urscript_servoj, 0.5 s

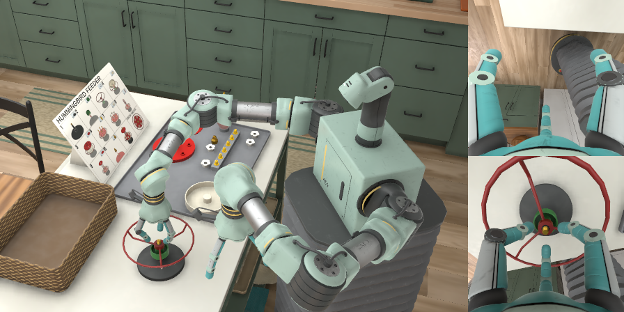R joints 93 27 -105 79 -112 91 16, 579 -161 121, 1 0 -100, -99 -14 -1, 45, tips 0 -30 147, 26 16 146, -27 16 146. L joints 109 36 -86 111 -112 121 -54, 430 144 324, 0 0 -100, 0 -100 0, 142, tips 0 82 147, 71 -41 147, -71 -41 147. Torso joints 386. Base. Camera 690 1013 1362, -22 -75 -63, -96 27 1
servoj([1.6236, 0.4705, -1.8316, 1.3875, -1.9604, 1.5912, 0.2873]) # right
rq_move(174) # right
set_thumb([0.000, -0.030, 0.147]) # right
set_index([0.026, 0.016, 0.146]) # right
set_middle([-0.027, 0.016, 0.146]) # right
servoj([1.9034, 0.6208, -1.5068, 1.9432, -1.9497, 2.1122, -0.9397]) # left
rq_move(0) # left
set_thumb([0.000, 0.082, 0.147]) # left
set_index([0.071, -0.041, 0.147]) # left
set_middle([-0.071, -0.041, 0.147]) # left
set_torso([0.386])
set_base([0.000, 0.000, 0.0000])

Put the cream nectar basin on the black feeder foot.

servoj([1.7710, 0.7756, -1.8778, 1.7785, -1.9690, 1.6439, 0.1349]) # right
rq_move(170) # right
set_thumb([0.000, -0.031, 0.147]) # right
servoj([1.9033, 0.6205, -1.5072, 1.9422, -1.9499, 2.1120, -0.9403]) # left
set_base([0.000, 0.000, 0.0001])
